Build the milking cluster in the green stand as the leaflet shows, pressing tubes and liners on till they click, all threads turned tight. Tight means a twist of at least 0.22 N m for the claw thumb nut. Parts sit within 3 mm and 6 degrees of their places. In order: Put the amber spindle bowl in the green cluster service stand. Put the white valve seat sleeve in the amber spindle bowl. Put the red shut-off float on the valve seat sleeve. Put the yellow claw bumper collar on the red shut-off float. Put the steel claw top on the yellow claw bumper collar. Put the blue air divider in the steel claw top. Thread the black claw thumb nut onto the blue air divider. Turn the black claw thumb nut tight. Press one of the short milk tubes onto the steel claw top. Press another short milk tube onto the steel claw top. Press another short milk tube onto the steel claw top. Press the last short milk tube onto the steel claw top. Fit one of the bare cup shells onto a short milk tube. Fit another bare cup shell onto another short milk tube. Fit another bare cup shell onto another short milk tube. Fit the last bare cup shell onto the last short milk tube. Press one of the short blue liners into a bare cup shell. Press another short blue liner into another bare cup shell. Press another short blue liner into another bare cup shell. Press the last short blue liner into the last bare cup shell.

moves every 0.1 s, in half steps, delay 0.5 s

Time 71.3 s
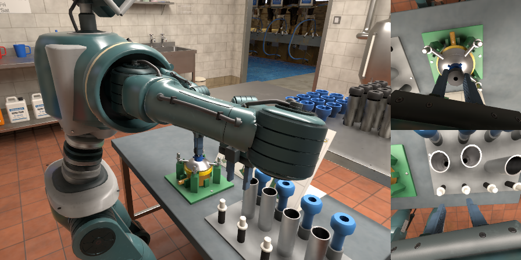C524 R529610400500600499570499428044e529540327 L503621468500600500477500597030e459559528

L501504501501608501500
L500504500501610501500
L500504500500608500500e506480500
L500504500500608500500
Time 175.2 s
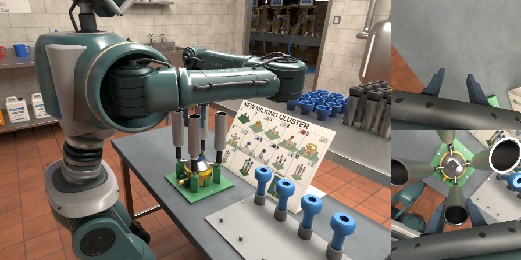C524 R500588447501600498600499490043e547535390 L460622538500600500600500491046e392538549

R500498500
hold
R500494500
R500472500
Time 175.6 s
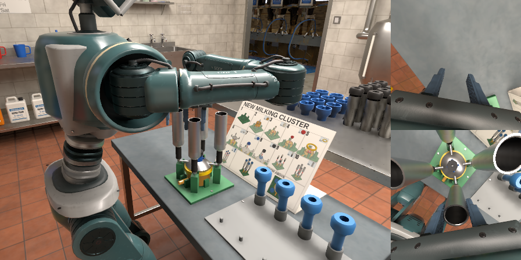C524 R500590447501600498600499490043e547536390 L460622538500600500600500491046e392538549

R504448499500500500523
R523434495
R546438490
R573466484
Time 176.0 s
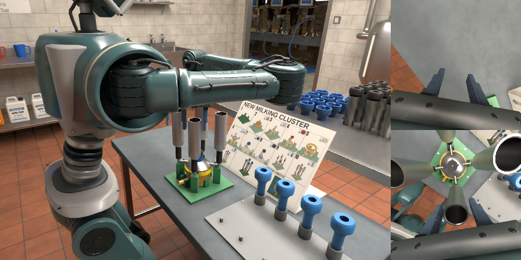C524 R500590447501600498600499490055e547536390 L460622538500600500600500491046e392538549

R591500478
R598522477
R598532477
R596536479
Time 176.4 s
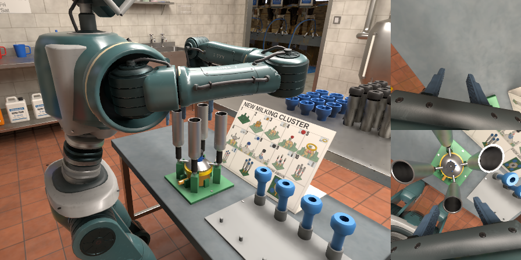C524 R505577446501600498600499490077e547530386 L460622538500600500600500491046e392538549

R593542479
R590550479
R586556480
R577566483e495520472
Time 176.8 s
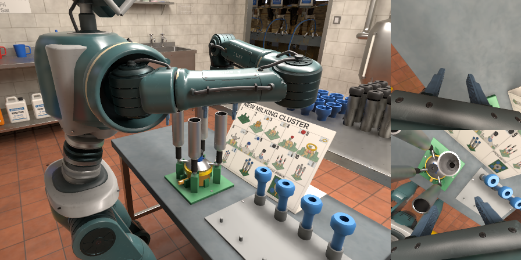C524 R522579442500600498600500490078e548532375 L460622538500600500600500491046e392538549

R567576484
R551586488
R536590491
R520574495
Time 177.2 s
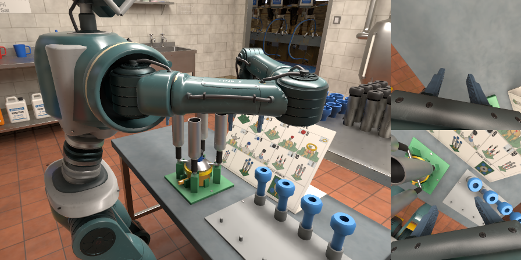C524 R543590437499600498600500491078e547539363 L460622538500600500600500491046e392538549

R509552497
R501528501
hold
hold
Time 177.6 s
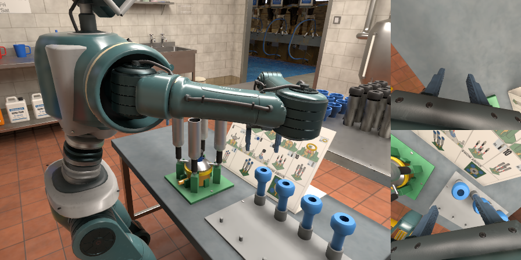C524 R553605434499600497600501491078e546543361 L460622538500600500600500491046e392538549

hold
R501518499501500499490
R504540499
R504552499
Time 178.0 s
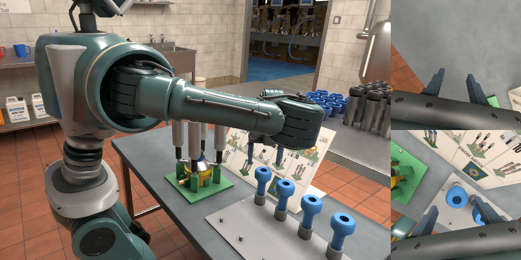C524 R555615434500600498600500491078e546548362 L460622538500600500600500491046e392538549

R503550500
R500536500
R499520501500500500472
R499508501
